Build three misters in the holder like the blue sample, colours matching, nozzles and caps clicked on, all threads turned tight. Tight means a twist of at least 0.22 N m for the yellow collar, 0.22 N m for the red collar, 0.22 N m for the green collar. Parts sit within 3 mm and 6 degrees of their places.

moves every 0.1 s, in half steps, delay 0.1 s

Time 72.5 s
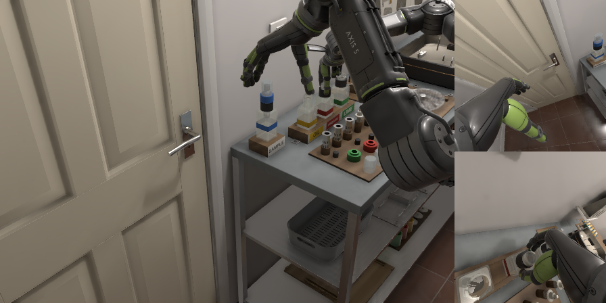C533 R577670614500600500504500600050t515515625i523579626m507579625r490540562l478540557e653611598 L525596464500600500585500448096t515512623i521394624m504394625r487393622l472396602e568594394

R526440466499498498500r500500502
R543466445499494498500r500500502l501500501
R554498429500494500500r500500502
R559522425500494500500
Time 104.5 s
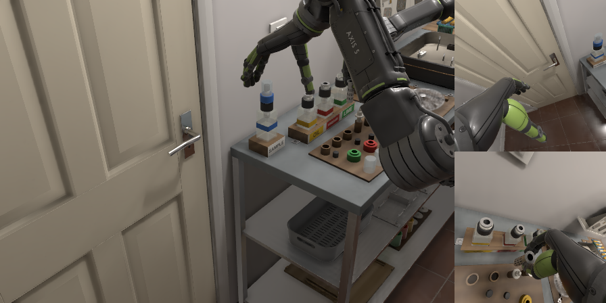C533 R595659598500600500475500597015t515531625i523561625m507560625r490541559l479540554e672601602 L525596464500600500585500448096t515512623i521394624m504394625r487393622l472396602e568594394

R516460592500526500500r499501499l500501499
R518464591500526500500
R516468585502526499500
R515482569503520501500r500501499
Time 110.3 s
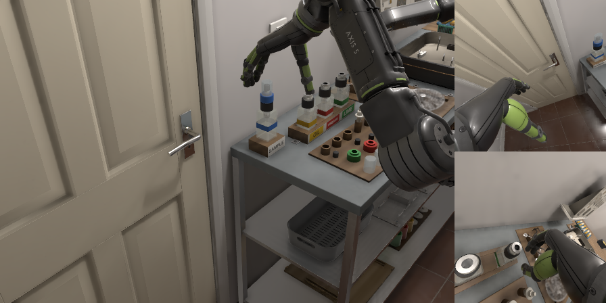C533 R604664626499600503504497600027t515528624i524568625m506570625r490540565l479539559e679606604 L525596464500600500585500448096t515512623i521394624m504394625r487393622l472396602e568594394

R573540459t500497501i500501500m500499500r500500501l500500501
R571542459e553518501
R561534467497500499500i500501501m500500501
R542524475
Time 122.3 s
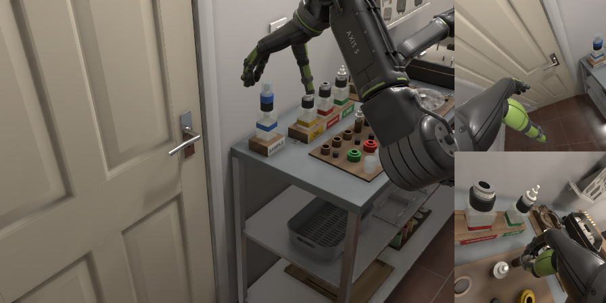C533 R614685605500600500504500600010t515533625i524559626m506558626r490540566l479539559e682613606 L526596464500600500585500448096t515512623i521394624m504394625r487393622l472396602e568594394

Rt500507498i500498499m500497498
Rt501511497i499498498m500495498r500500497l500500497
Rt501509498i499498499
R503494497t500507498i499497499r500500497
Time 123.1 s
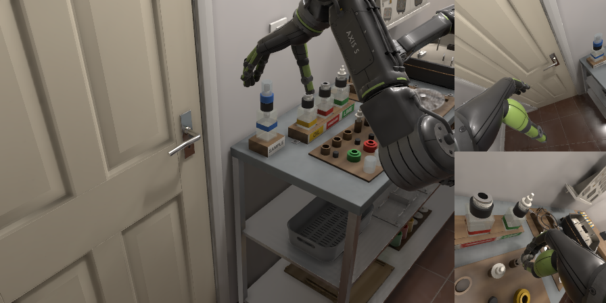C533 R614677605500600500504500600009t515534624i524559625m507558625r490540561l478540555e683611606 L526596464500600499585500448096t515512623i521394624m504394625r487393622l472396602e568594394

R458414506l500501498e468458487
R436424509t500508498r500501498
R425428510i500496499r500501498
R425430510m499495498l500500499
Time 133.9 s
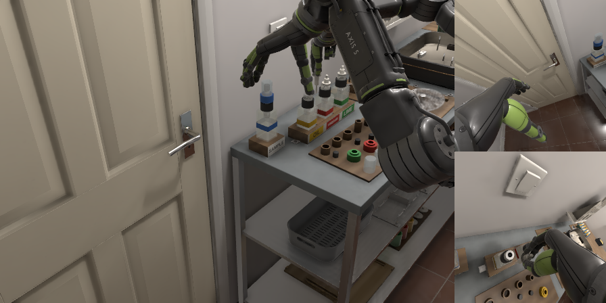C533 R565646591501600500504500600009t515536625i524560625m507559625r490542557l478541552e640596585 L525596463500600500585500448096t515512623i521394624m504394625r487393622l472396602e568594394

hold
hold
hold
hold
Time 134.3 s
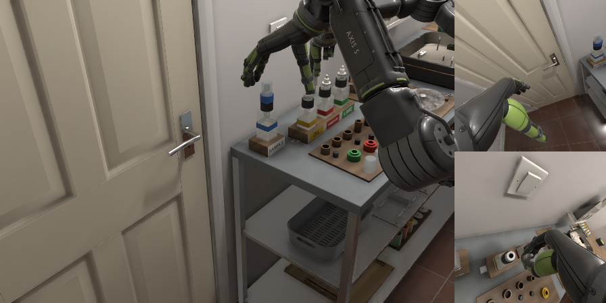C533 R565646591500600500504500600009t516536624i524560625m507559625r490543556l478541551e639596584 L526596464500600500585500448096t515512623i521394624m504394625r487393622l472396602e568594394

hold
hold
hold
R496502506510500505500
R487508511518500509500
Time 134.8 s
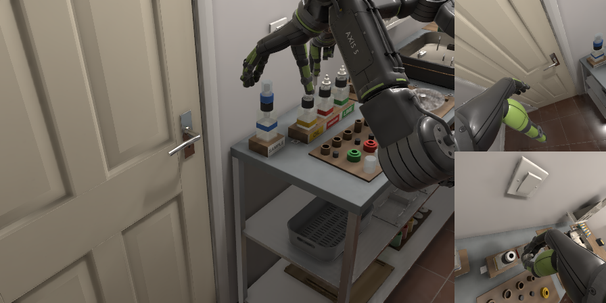C533 R565646591500600500504500600009t516536624i524560625m507559625r490543556l478541551e639596584 L525596463500600500585500448096t515512623i521394624m504394625r487393622l472396602e568594394

R487516511516500509500
R492522509512500511500
R499526504509500508500
R505528503506500506500
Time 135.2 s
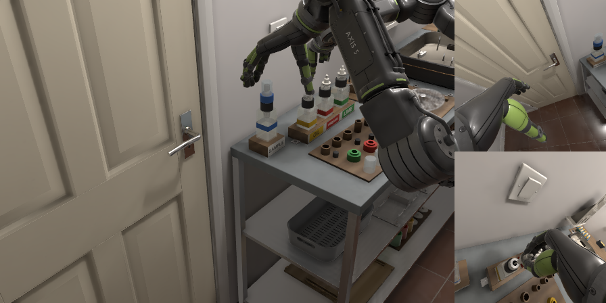C533 R561650593493599512504489599009t516536624i524560625m507559625r490543556l478541551e638597584 L525596463500600500585500448096t515512623i521394624m504394625r487393622l472396602e568594394

R504524501
R504518501501500502500
R504510499
R504506499
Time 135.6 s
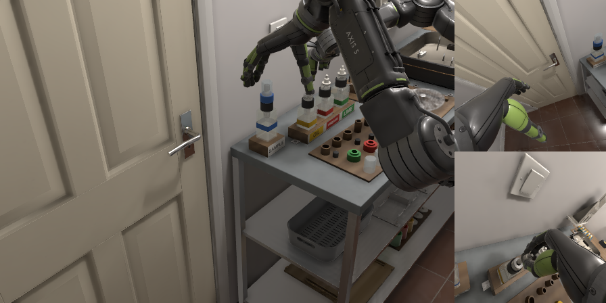C533 R561655594490598514505486599009t516536624i524560625m507559625r490543556l478541551e638600585 L525596464500600500585500448096t515512623i521394624m504394625r487393622l472396602e568594394

hold
R504502501497500497500
R501504504491500492500
R498506507490500489500
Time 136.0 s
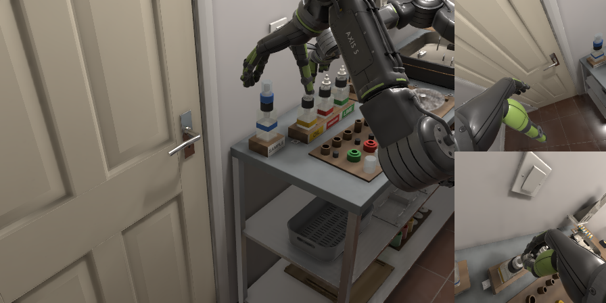C533 R561657593491599514505487599009t516536624i524560625m507559625r490543556l478541551e638600585 L525596463500600500585500448096t515512623i521394624m504394625r487393622l472396602e568594394

R497502505493500492500
hold
hold
hold
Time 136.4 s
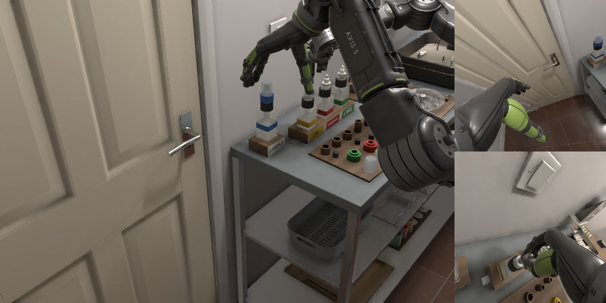C533 R560658594497600508504492600009t516536624i524560625m507559625r490543556l478541551e636601584 L525596464500600500585500448096t515512623i521394624m504394625r487393622l472396602e568594394

hold
hold
R503510501497500499500
R501522504497500497500
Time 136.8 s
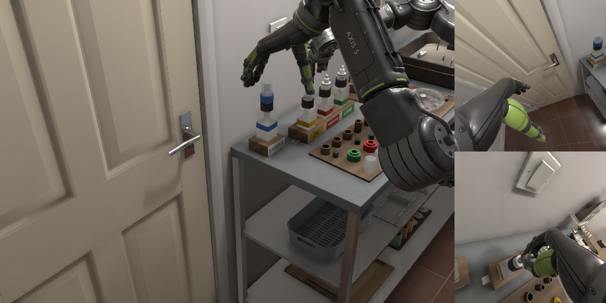C533 R561658594497600509504492600009t516536624i524560625m507559625r490543556l478541551e636601584 L525596464500600500585500448096t515512623i521394624m504394625r487393622l472396602e568594394

R501524504497500497500
R503518501
R504514501
R504508501
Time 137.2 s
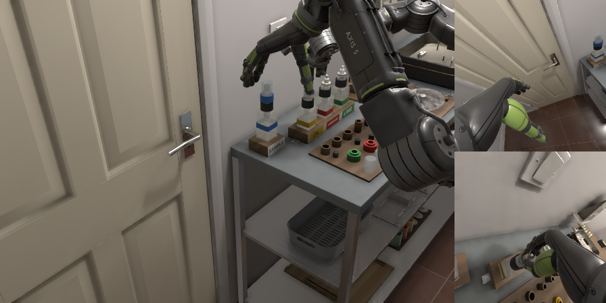C533 R560663594499600506504494600009t516536624i524560625m507559625r490543556l478541551e635604584 L525596464500600500585500448096t515512623i521394624m504394625r487393622l472396602e568594394

R504502501
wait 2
R503498501t501506499m499497499
Rt500502500i500499500m500499500
Rt500499500i500501500m500501500
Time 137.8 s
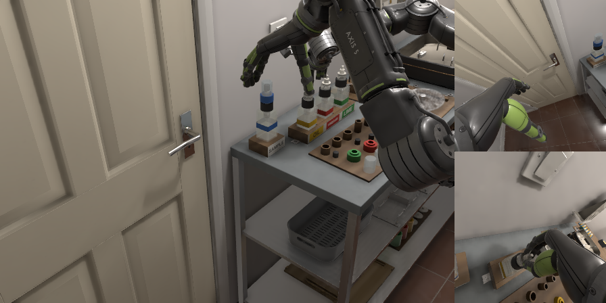C533 R560664594499600506504494600009t516536624i524560625m506559625r490543556l478541551e635605584 L525596463500600500585500448096t515512623i521394624m504394625r487393622l472396602e568594394

Rt500497500i500503500m501503500
Rt500495500i500505500m500505500
hold
Rt500497500i500501500m500503500
Rt500498500r500499502l500500502
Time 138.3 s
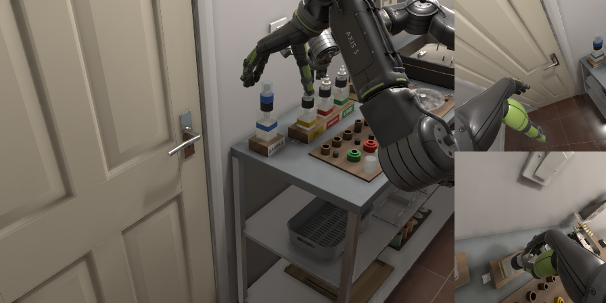C533 R560664594499600506504494600018t515531625i524565625m507564625r490543556l478541551e635605584 L525596464500600500585500448096t515512623i521394624m504394625r487393622l472396602e568594394

Rt500498500i499500500m500501500r500497504l501497503
Ri500501500r500498507l501498505
R504494501t500497500i500503500m500503500l500500504
R504470499t500497500r500500504l500500503
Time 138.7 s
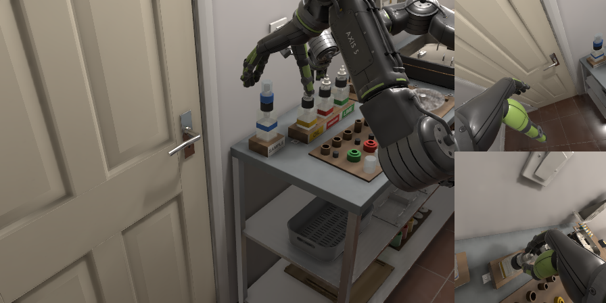C533 R560664594499600506504494600021t515529624i523565625m507565625r490541562l479539555e635605584 L525596464500600500585500448096t515512623i521394624m504394625r487393622l472396602e568594394

R511452494t500494500i500505500m500505500l500500503
R540470476498504501500t500485500i500515500m500514500r500500502
R573506459497506499500
R583538453497504499500r500500502e534498526
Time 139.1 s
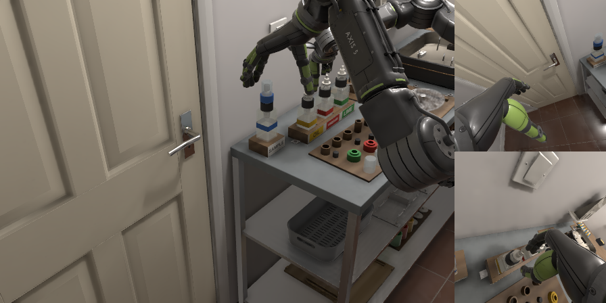C533 R566658591499600506506494600042t515519625i524575625m507575626r490541565l478539559e638601585 L525596463500600500585500448096t515512623i521394624m504394625r487393622l472396602e568594394

R579556454496504499500i500503500
R577564453496504499500
R577566453495504497500
R575564453495504497500
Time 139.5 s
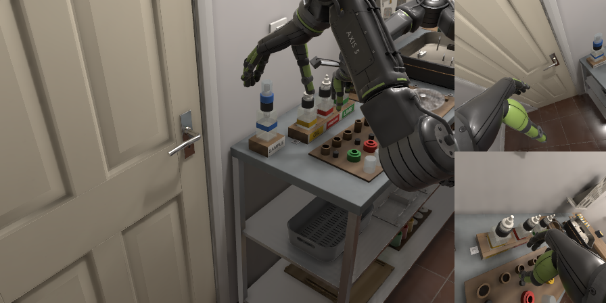C533 R583671580499600504508496600054t515513624i524581625m507581625r490541566l478539559e645602591 L525596464500600500585500448096t515512623i521394624m504394625r487393622l472396602e568594394

R578564455497504499500
R576562455497504499500
R572560457496504499500
R558548466497504499500
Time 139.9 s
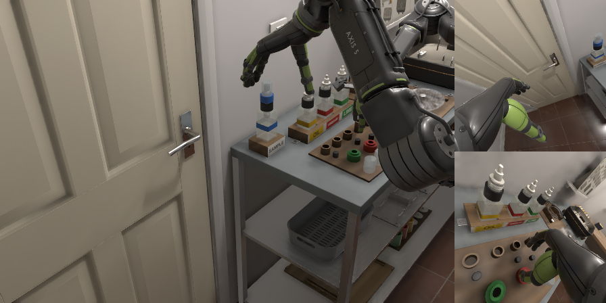C533 R599685570499600501511499599054t515512624i524581625m507581625r490541566l478539559e647609594 L525596463500600500585500448096t515512623i521394624m504394625r487393622l472396602e568594394

R542532475
R521516487497502499500
R508504497
hold
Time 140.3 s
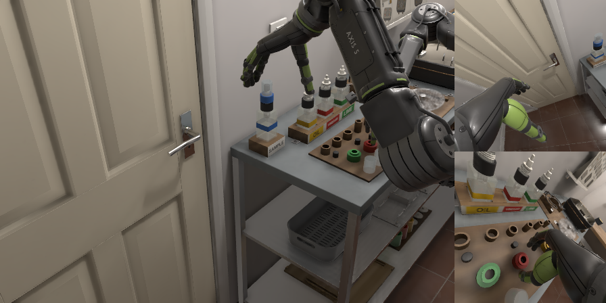C533 R606691566499600500513500599054t515512624i524581625m507581625r490541566l478539559e646614595 L525596463500600500585500448096t515512623i521394624m504394625r487393622l472396602e568594394

hold
hold
R504516499t500504500i500498500m500498500
R504534499t500509499i500496500m500496499r500500498l501500499
R503540501t500504500i500499500m500498500r500500499l501500500
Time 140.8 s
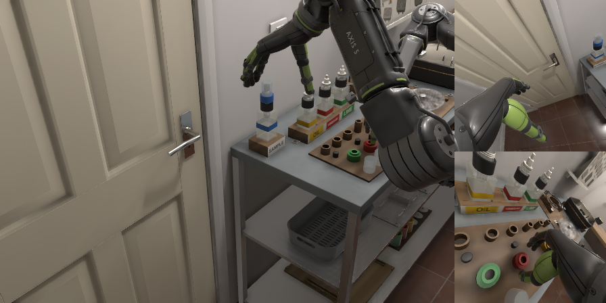C533 R606693566500600500513500599053t515513624i524581625m507581625r490541566l478539559e646615595 L525596464500600500585500448096t515512623i521394624m504394625r487393622l472396602e568594394

R503534501t500498500i500499500m499500500r500499500
R503520501m500501500r500500501l500500501
Rt500497500m500501500
R504498501
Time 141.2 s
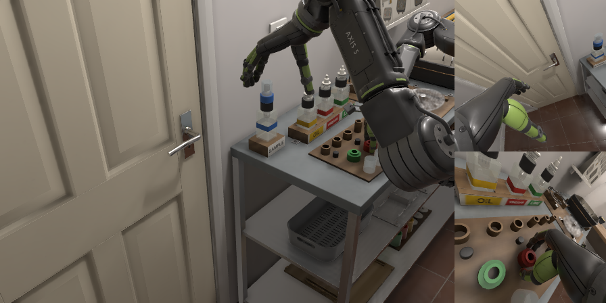C533 R606700566500600500513500599049t515515624i524579625m506579625r490540566l479539559e645619594 L525596464500600500585500448096t515512623i521394624m504394625r487393622l472396602e568594394

Rt500501500
Rt500506500i500497500m500497500r500500499l500500499
R503500501t500505500i500495500m500496500r499500500l500499500
Rt500505500i500495500m500495500
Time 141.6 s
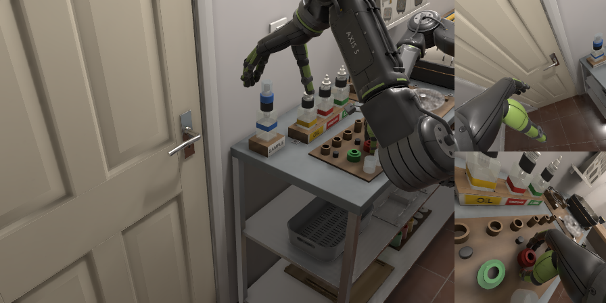C533 R606700566500600500513500599048t515516624i524578625m506579625r490540566l479539559e645619594 L525596463500600500585500448096t515512623i521394624m504394625r487393622l472396602e568594394

Rt500504500i500495500m500495500l500500501
Rt500504500i500495500m500495500
Rt500499500i500499500m500495500
Rt500503500i500498500m500499500
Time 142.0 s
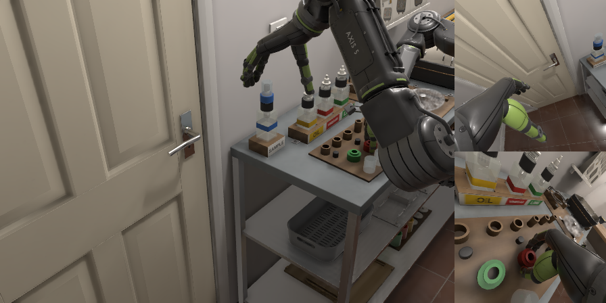C533 R606700566500600500513500599038t515520625i524573626m506572625r490540566l478539560e645619594 L525596464500600500585500448096t515512623i521394624m504394625r487393622l472396602e568594394

Rt501512498i499495499m500496499r501500498l501500498
Rt502521495i499491498m500493497r501500497
R501494502t502522494i499489497m499491497l501500497
R498476507t501522494i499488497m499489496r500500497l501500497
R494454515500498500500r500500497
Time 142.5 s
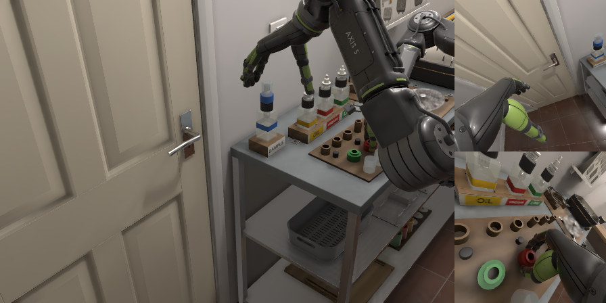C533 R606699566500600500513500599035t516522624i524572625m506572625r491540564l479539557e645619594 L525596464500600500585500448096t515512623i521394624m504394625r487393622l472396602e568594394

R484440535m500489497l500500498
R472432556500496500500r500500497l500500498
R467432566500496500500e535454511
R467432566500496500500r499500497l500501498
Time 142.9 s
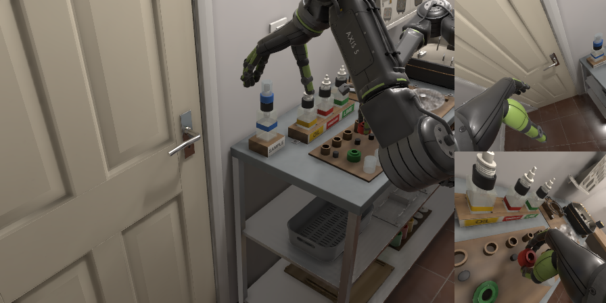C533 R601686575500600500511500599035t515522624i524572625m506572625r491540560l479539554e651612597 L525596463500600500585500448096t515512623i521394624m504394625r487393622l472396602e568594394

R467432566500496500500
R466432567501496502500
R466432568501496502500r500501498l500501498
R467434566500496500500
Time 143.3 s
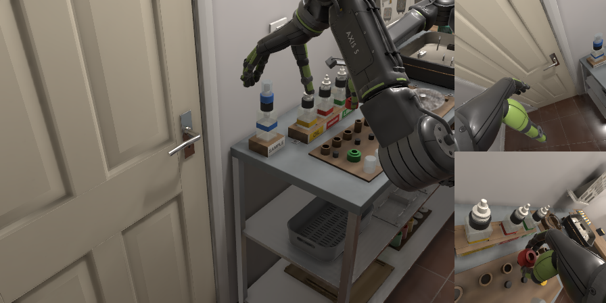C533 R593671590500600500508500600035t515522624i524572625m506572625r490540558l479540553e657604598 L525596464500600500585500448096t515512623i521394624m504394625r487393622l472396602e568594394

R469436565500496500500
R471438563501496502500r500502499l500501499
R477452550
R482466535503498501500
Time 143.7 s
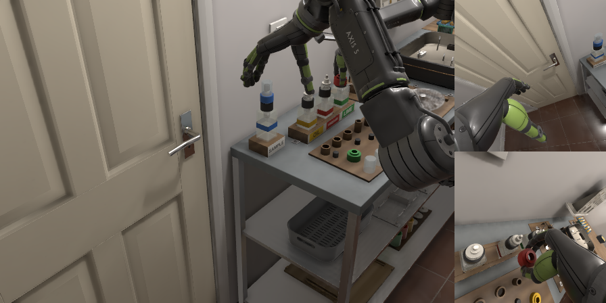C533 R586658604500600499505501600035t515522624i524572625m506572625r490542556l478541551e659600598 L525596464500600500585500448096t515512623i521394624m504394625r487393622l472396602e568594394

R491482518
hold
hold
hold
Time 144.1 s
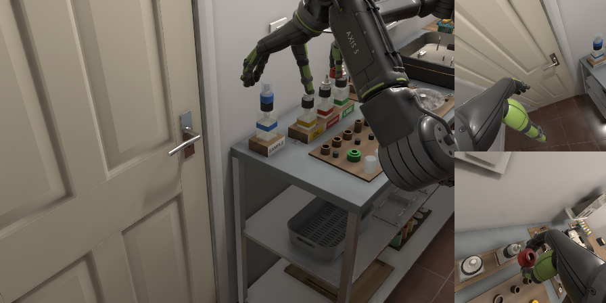C533 R584655607500600500505500600035t515522624i524572625m506572625r490543556l478542551e659599597 L525596464500600500585500448096t515512623i521394624m504394625r487393622l472396602e568594394

hold
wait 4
R492500515
R481500530
R476502529501500497500
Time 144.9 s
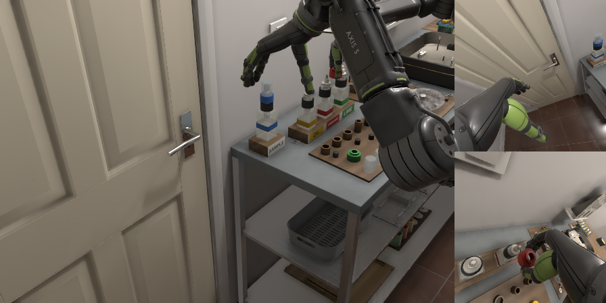C533 R583655608500600500505500600035t515522624i524572625m506572625r490543556l478542551e658599597 L526596464500600500585500448096t515512623i521394624m504394625r487393622l472396602e568594394

R478506522
R487514513
R498522507501500502500
R503524501
